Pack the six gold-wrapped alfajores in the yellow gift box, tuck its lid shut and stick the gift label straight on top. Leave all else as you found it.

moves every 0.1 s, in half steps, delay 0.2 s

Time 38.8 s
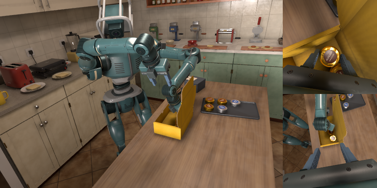C527 R520582437529589536588490453060e441541457 L552655476539591517540500409061e574579522

L497466500
L496430502
L491408510499502501500
L492414527497504506503
L507444558496510513500
L526478585495516520503
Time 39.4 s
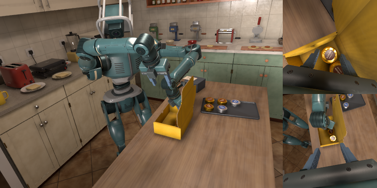C527 R520582437529589536588490453060e441541457 L551644477538591517540500408061e575573524

L535498599496518523500
L537502600496518523503
L542504597497518524500
L550504591496518523500e532510653
L566504576496516523500
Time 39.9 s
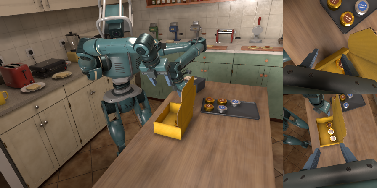C527 R520582437529589536588490453060e441541457 L557636498525597508527501404069e590571550

L583506558495514520500
L598508531497512516500
L607510513498510511500
L606510498498508509500
L603512496498508509500
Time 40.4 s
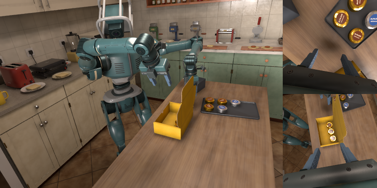C527 R520582437529589536588490453060e441541457 L576638515507600502513501401069e594575585

L593522495497506506500
L573534496499504504500
L541526496
L514510499500502500500
L501500499
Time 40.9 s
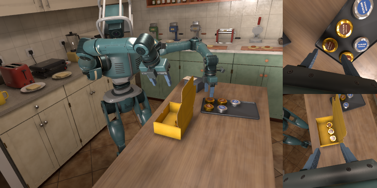C527 R520582437529589536588490453060e441541457 L601643515500600500507500400069e594578589

hold
L500504500
L499526504e499498501
L499548510500500500497
L499552507
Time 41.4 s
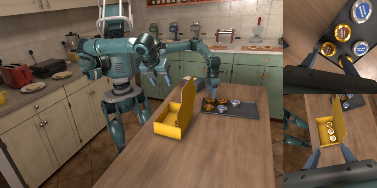C527 R520582437529589536588490453060e441541457 L603644515500600500506500400069e594578588

L500542503
L500530500500500500497
L500520500
L500508500500500500497
L500502500
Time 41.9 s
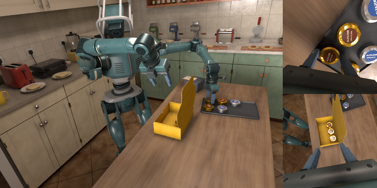C527 R520582437529589536588490453060e441541457 L603655516500600500506500400063e594580587

L500500500500500500497
hold
L500500500500500500497
hold
L499494499500500500497
L493466499
